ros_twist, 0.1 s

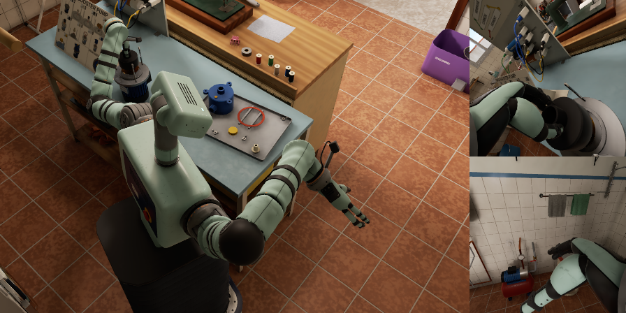R 369 -392 480, 68 -20 -71, -26 -96 2, 81, tips 13 -10 103, 18 89 104, 3 90 105. L 171 750 250, 0 0 -100, -33 -95 0, 27, tips 13 -19 104, 20 -58 105, 5 -59 105. Base. Camera -208 -745 1438, 32 53 -79, 86 -51 1

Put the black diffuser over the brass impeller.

right_twist: {linear: {x: 0.000, y: 0.000, z: 0.000}, angular: {x: 0.00, y: 0.00, z: 0.00}}
right_gripper: {position: 0.081}
right_thumb: {thumb_x: 0.000, thumb_y: 0.000, thumb_z: 0.000}
right_index: {index_x: 0.000, index_y: 0.000, index_z: 0.000}
right_middle: {middle_x: 0.000, middle_y: 0.000, middle_z: 0.000}
left_twist: {linear: {x: 0.000, y: 0.001, z: -0.093}, angular: {x: 0.00, y: 0.00, z: 0.00}}
left_gripper: {position: 0.013}
left_thumb: {thumb_x: 0.000, thumb_y: 0.000, thumb_z: 0.000}
left_index: {index_x: 0.000, index_y: 0.000, index_z: 0.000}
left_middle: {middle_x: 0.000, middle_y: 0.000, middle_z: 0.000}
cmd_vel: {linear: {x: 0.000, y: 0.000}, angular: {z: 0.00}}
